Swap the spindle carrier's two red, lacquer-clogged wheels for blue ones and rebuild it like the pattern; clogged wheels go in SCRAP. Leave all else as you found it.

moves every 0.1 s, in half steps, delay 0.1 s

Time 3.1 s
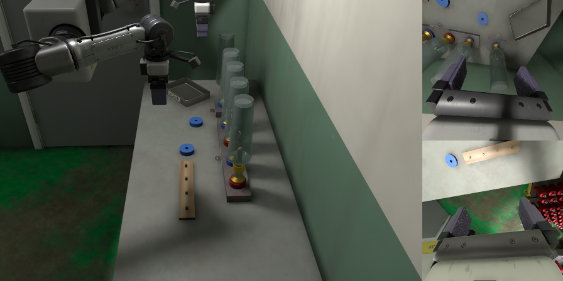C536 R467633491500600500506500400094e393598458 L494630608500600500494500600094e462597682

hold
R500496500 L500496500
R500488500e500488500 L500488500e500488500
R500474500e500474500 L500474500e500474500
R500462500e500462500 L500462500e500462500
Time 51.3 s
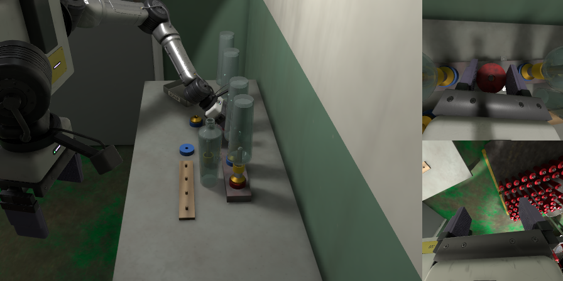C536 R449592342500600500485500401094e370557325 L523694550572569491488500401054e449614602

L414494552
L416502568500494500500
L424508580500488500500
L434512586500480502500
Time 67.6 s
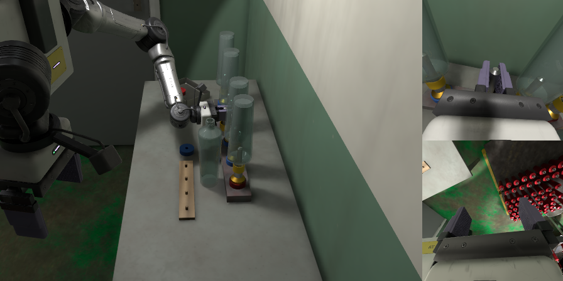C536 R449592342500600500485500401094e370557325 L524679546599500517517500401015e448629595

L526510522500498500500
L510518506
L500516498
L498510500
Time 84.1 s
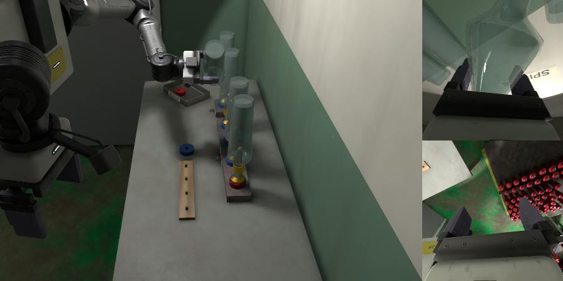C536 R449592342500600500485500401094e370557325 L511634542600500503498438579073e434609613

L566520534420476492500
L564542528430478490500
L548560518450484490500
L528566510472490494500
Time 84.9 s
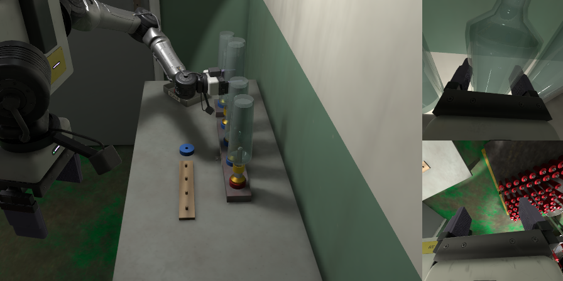C536 R449592342500600500485500401094e370557325 L527651550597500523477500597073e440624604

hold
hold
hold
hold
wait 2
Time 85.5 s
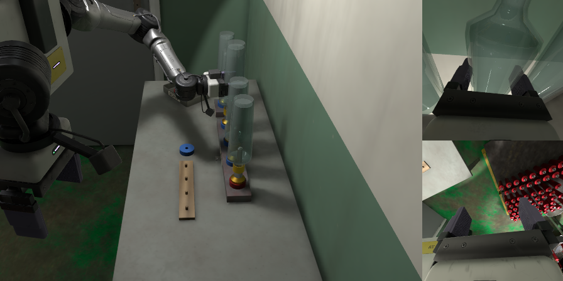C536 R449592342500600500485500401094e370557325 L527652550597500523477500597073e440624604

L502496502
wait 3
L500514500
L500532500
L500548500
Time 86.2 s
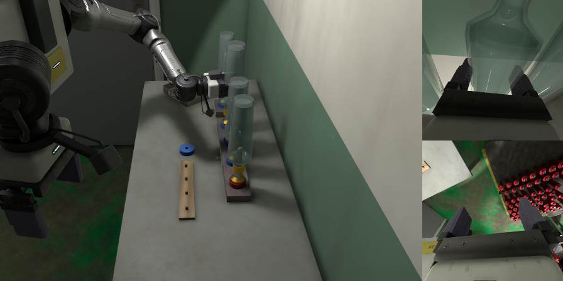C536 R449592342500600500485500401094e370557325 L527654550597500523477500597073e440624603

L500554500
L500556500
L500548500
L502536500e506514488
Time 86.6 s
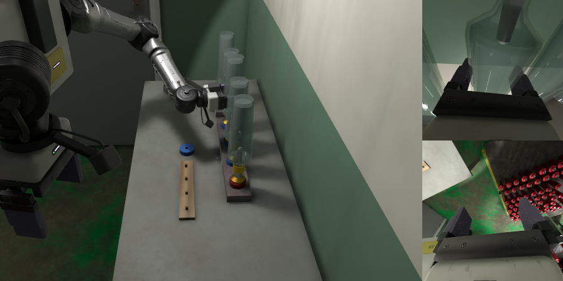C536 R449592342500600500485500401094e370557325 L527666550597500523477500597073e439630600

L502524500
L502514502
L500508502
hold
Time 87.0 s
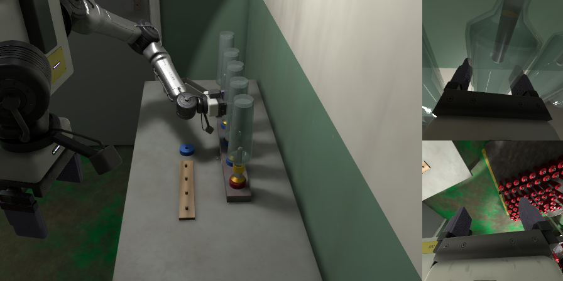C536 R449592342500600500485500401094e370557325 L527671550597500523477500597073e440633598

L502500500500500500514
hold
hold
L500500500
hold
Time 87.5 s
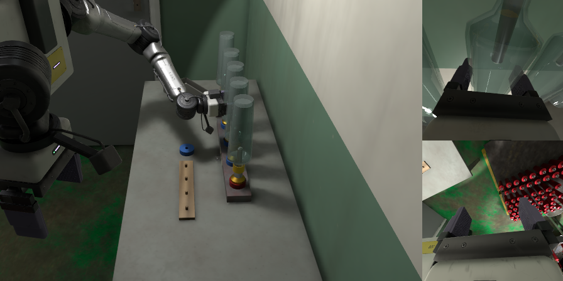C536 R449592342500600500485500401094e370557325 L527671550597500523477500597081e440633598

hold
hold
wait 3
L500502500
hold
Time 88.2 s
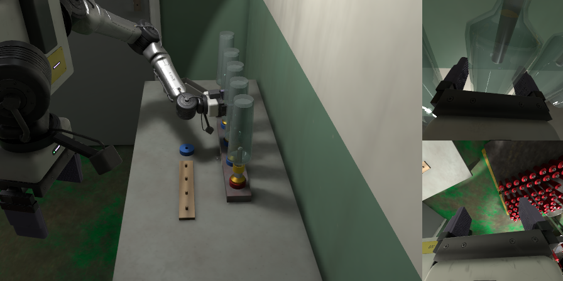C536 R449592342500600500485500401094e370557325 L527671550597500523477500597087e440633598

hold
hold
L476500494500500502507
L452500486
L424502476500502500500
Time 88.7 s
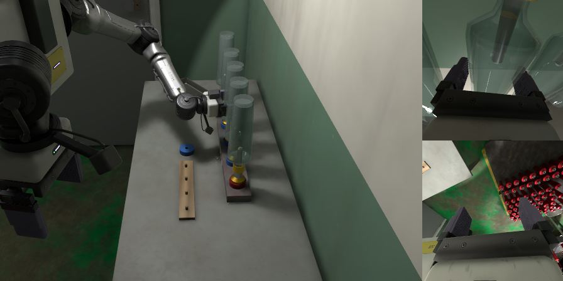C536 R449592342500600500485500401094e370557325 L526671550597500523477500597087e439633599

L412500460500506498500e478506508
L418500438500512500500e486512498
L434500416500518500500e496524484
L458500398500522498500e508534470
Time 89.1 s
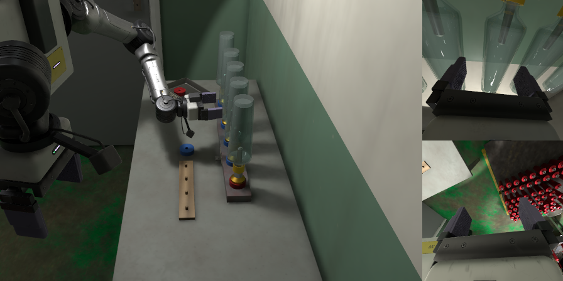C536 R449592342500600500485500401094e370557325 L507671539599501516484500599094e435636599

L480500390500522498500e520540458
L502500388500522500500e530538448
L520500388500522500500e536534442
L536500394500520500500e542528438
